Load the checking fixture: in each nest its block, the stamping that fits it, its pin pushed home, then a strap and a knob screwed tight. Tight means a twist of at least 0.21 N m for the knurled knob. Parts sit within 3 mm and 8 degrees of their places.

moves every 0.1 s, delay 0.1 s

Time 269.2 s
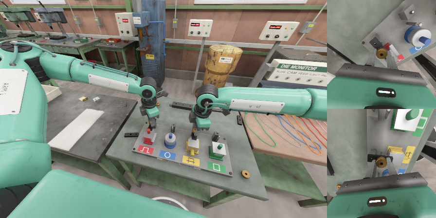C544 R539610329500600500486500401030e624540294 L483610343500600500526500403031e396527332

R501500499500553500500 L502499499500553499500
R501500499500553500500 L502499499500553500500
R501500499500554500500 L502499499500554500500e500505502
R501500499500554500500 L502499499500554499500
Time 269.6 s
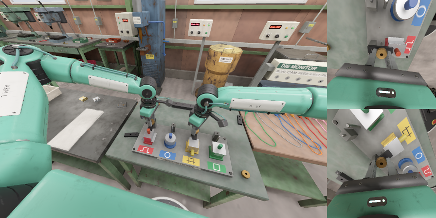C544 R539610329500600500425500434030e624540293 L483610343499600501458500409031e395529332

R501500498500553500500e497495501 L502499498500553499500
R500500498500553500500 L502499498499553500500
R500500498500554500500 L502499498499554500500e501504502
R500500498500554500500 L502499498500554499500
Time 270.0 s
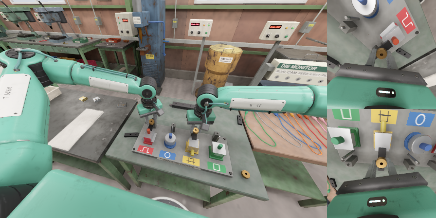C544 R539610329500600500402500520030e624537293 L483610343499600500402499478031e394531332

R500500498500553500500 L502499498500553499500e501504501
R500500498500553500500 L502499498500553500500
R500500498500554500500e499496500 L501499498500554500500e499503501
R500500498500554500500 L501499498499554499500
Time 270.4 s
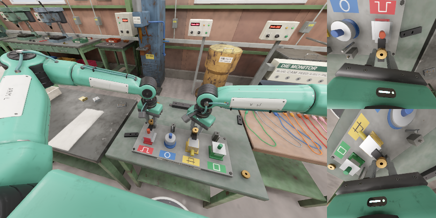C544 R539610329500600500447500585030e623536293 L483610343499600501417499556031e394532332

R500500499500548500500 L501499498499549500500
R500500499500540500500 L501499498500540500500e500502501
R500500499501527500510 L501499498500526499510
R500500499501512500509 L501499499500512500500
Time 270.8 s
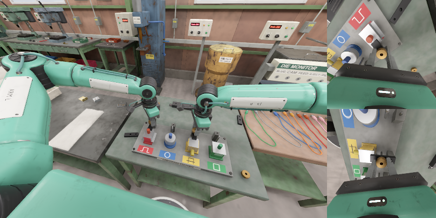C544 R539610329500600501504499600030e623534293 L483610343500600501463499593037e394534332

L500499499500503500500
hold
hold
hold
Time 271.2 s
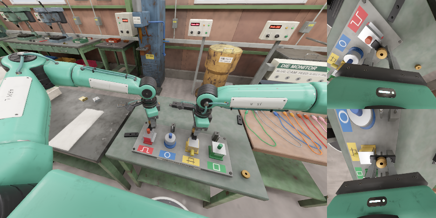C544 R539610329500600501506499600038e623534293 L483610343500600501465499594041e394534332

hold
hold
R500499499500493500500 L500499499500493500500
R500499499500480500500 L500500499500480500500
R500499499500466500500e500502501 L500500499500466500500e503499501
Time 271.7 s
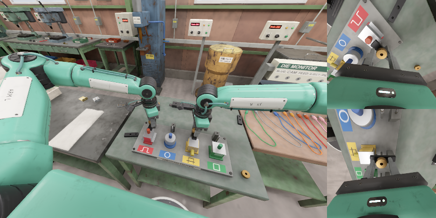C544 R539610329500600501502499600039e623534293 L483610343500600500461500592041e394534332

R500499499500454500500 L501499499500455500500
R500499499500449500500 L501498499500449500500e502494500
R501500499500447500500 L500499499500447500500
R501499499500446500500e501504500 L500499499500446501500
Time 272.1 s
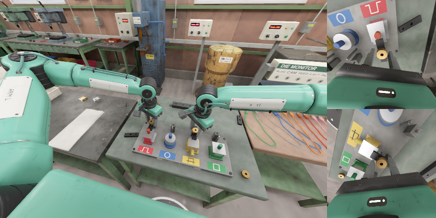C544 R539611329500600500442500582039e623536293 L483610343500600500414500551041e394533332

R500499499500446500500 L500499498500446501500
R500499499500447500500 L500499499501447500500e502495500
R500499499500447500500 L500499499501447500500
R500499499500447500500 L501499499500446500500e504497501
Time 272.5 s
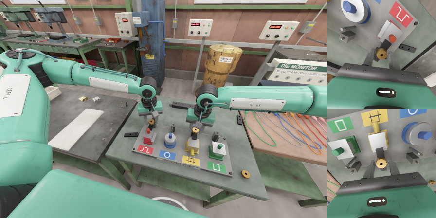C544 R539611329500600500401500514039e624538293 L483610343500600500404500473041e394531332

R500500499501446500500 L500499499500446500500
R500499499501446500500e501502500 L500499499500447500500e503495500
R500499498500447500500 L500499499500447500500
R500499499500447500500 L500499499500446500500e504495500
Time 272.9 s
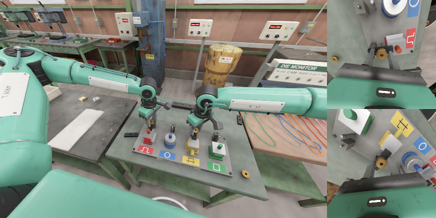C544 R539611329500600501422501438039e624540293 L483610343500600500453500412041e395529332

R501500499500447500500 L500500499500446500500
R501500499500447500500e500503500 L500499499500447500500e504495500
R500499499500446500500 L500499499500447500500
R500498499500446500500 L500499498500447500500
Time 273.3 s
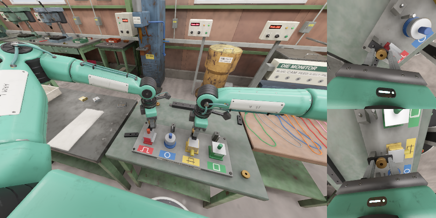C544 R539611329500600501501501400039e624541293 L483610343500600500541500409041e396526331

R500499499500447500500 L500499498500446500500e505494500
R500500499500447500500 L501499499500446501500
R500500499500446500500e499501501 L501499499500447500500
R500499499500446500500 L500499499500447500500
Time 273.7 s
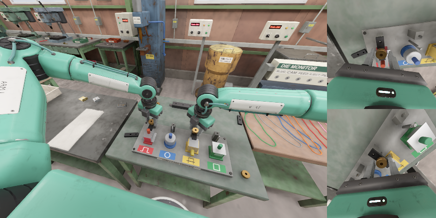C544 R539611329500600500566500425039e625543293 L484610343500600500591501458041e397524331

R500499499500447500500 L499499499500446500500e504493499
R500500498500447500500 L500499499500446500500
R501499499500446500500 L501499499500447500500
R500499499501446500500e499500501 L500499499500447500500e504492499
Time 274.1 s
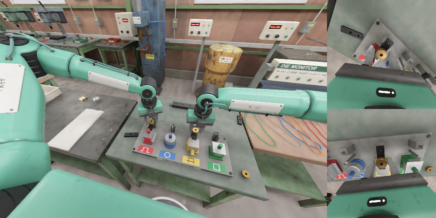C544 R539611329500600500600500496039e625544293 L483610343500600500593500537041e398521331

R500499499501447500500 L500499499500447500500
R500499499500452499500 L500499499501451501500
R500499499500460499500 L500500499501460501500e505494500
R500499499500473500500 L500499499500473500500
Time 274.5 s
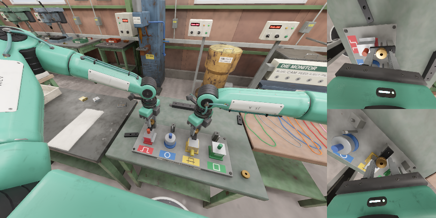C544 R539611329500600500568500573039e625544294 L483610343499600500533500594041e400517330

R500499499500488500500
hold
L500499499500500500500
hold
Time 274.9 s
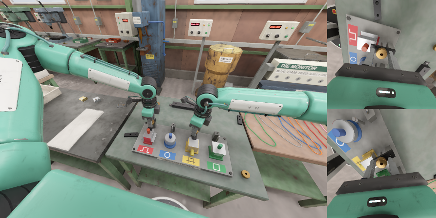C544 R539610329500600500555500584039e625545294 L483610343500600500517500599041e400516330

R501500499500500500487 L500500499500500500486
hold
R500499499
hold
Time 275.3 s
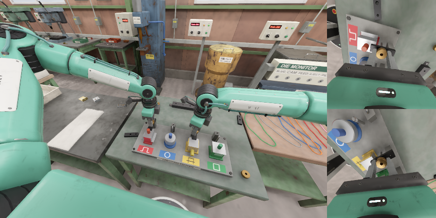C544 R539610329500600500555500584030e625545294 L483610343500600500517500599031e400517330

R500499499501508500495 L500499499500507500500
R500499499501520500500 L500499499500520500500
R500499499500534500500e500498500 L500499499500534500500e499505502
R500499499500545500500 L500499499500545500500
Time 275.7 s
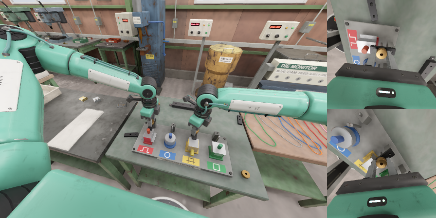C544 R539610329500600500577500564030e625544294 L483610343500600500544500590030e399518330

R500499499500551500500 L500499499500551499500e498508502
R500499499500553500500 L500499500500554499500
R500499499500554500500 L501499500500554500500
R500499499500554500500e500497500 L501499500500553500500e500507503
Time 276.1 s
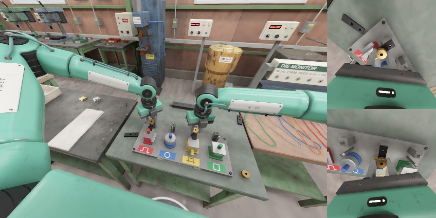C544 R539611329500600500600500491030e625544294 L483610343500600500595500532030e398522331

R500499499500553500500 L501499500500553499500
R500499499500553500500 L501499500500554499500e500507502
R500499499501554500500 L501499500501554499500
R500499499501554500500e500497500 L502499500501554499500e501507502
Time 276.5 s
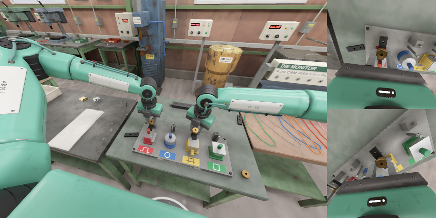C544 R539611329500600500562500421030e624543294 L483610343500600500588500453030e396525331

R500499499500553500500 L502499500500553499500
R500499499500553501500 L502499500500553499500e501507502
R500499499501554501500 L502499499500554500500
R500499499500554500500e499496500 L502499499500554499500e500506502
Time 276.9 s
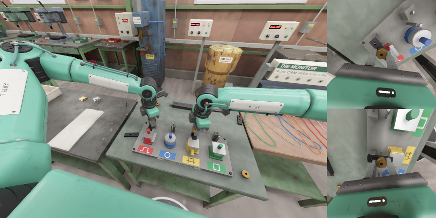C544 R539611329500600500496500400030e624542294 L483610343499600500536501407030e396526332

R500499499500553500500 L502499499500554499500
R500500499501553500500 L502499499500554499500e500505501
R500500499500554500500 L502499499500553499500
R500500499500554500500e500496500 L502499499500553499500
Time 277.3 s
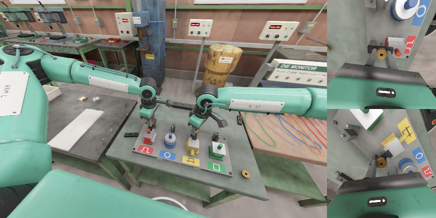C544 R539611329500600500425500434030e624540293 L483610343499600501457500410030e395528332

R500500499501553500500 L502499499499554500500
R500500499500553500500 L502499498499554500500e501505502
R500500499500554500500 L502499498499554499500
R500500499500554500500 L502499498500554499500e501504501
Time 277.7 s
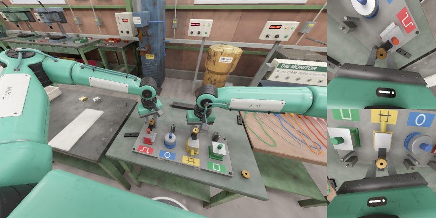C544 R539611329500600500402500520030e624538293 L483610343500600500402500479030e394531332

R500500499500553500500 L502499498500553500500
R500500499500553500500e499494500 L502499498500553500500
R500500499500554500500 L501499498499554500500
R500500499500554500500 L501499498499554500500e500502501
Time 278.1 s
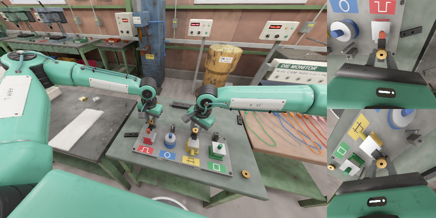C544 R539611329500600500447500585030e623536293 L483610343499600501417499556030e394533333

R500500499500549500500 L501499498500549500500
R500500499500540500500 L501499498500540499500
R500500499500527500510 L501499499500527500510
L501499499500512500500
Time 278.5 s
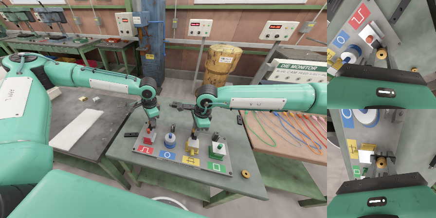C544 R539611329500600500504500600036e623535293 L483610343499600501464499593034e394534333

hold
R500499499500500500500
R500499499500493500500 L500499498500492500500
R500499499501480500500 L500499498500480500500e500496500
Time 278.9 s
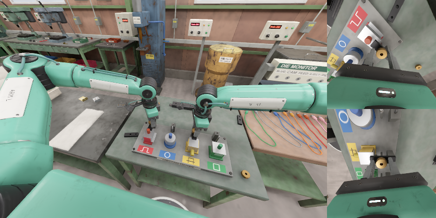C544 R539611329500600500502500600040e623535293 L483610343500600501462499592040e394535333

R501499499501466500500 L500500499500466500500
R501499498500455500500 L500499499500455500500
R500499499500449500500e500504501 L500499499500449500500e502497500
R500499500500447500500 L500499499500447500500
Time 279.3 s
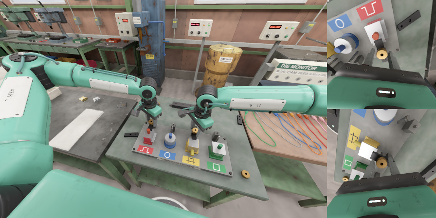C544 R539611329500600500451500587040e623536293 L483610343500600500420500560040e394534333

R500499499500446500500 L500499499500446500500e502496500
R500499499500446500500 L500499499500446500500
R501499498501447500500e501504500 L501499499501447501500e503495501
R501500498501447500500 L501500499500447501500
